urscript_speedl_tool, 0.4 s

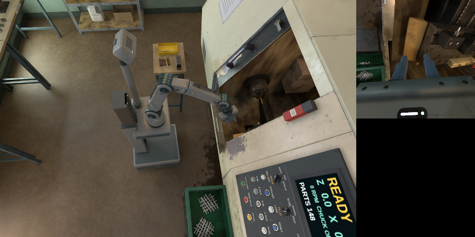R 376 1250 555, 43 88 -19, 86 -33 39, 33. Base. Camera 1545, 1 91 42, 100 -1 0

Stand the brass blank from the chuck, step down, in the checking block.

speedl(in_tool([0.135, 0.208, 0.110, -0.22, -0.02, 0.37]), a=5)
rq_move(179)
set_base([0.000, 0.000, 0.000])
